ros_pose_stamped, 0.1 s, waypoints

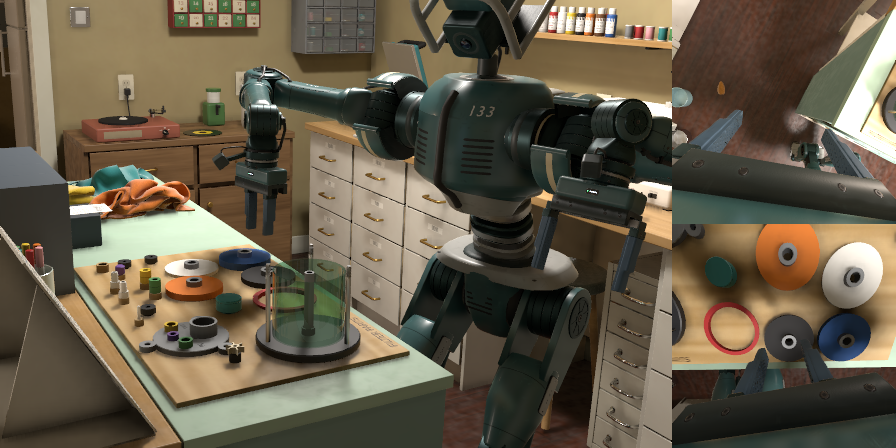R 346 -289 128, 4 0 -100, -6 -100 0, 46. L 359 407 220, 34 0 -94, -1 -100 0, 110. Base. Camera 1332 928 575, -67 -69 -27, -72 70 2
right_pose: {position: {x: 0.3464, y: -0.2893, z: 0.1284}, orientation: {x: -0.999, y: 0.030, z: -0.021, w: 0.001}}
right_gripper: {position: 0.0461}
left_pose: {position: {x: 0.3593, y: 0.4070, z: 0.2203}, orientation: {x: 0.985, y: -0.003, z: 0.175, w: 0.001}}
left_gripper: {position: 0.1100}
base: {forward: 0.0000, left: 0.0000, turn_left: 0.000}

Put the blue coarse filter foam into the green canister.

right_pose: {position: {x: 0.3172, y: -0.3549, z: 0.1046}, orientation: {x: -0.999, y: 0.030, z: -0.015, w: -0.001}}
left_pose: {position: {x: 0.3592, y: 0.4070, z: 0.2204}, orientation: {x: 0.985, y: -0.002, z: 0.173, w: 0.000}}
base: {forward: -0.0004, left: -0.0001, turn_left: 0.000}
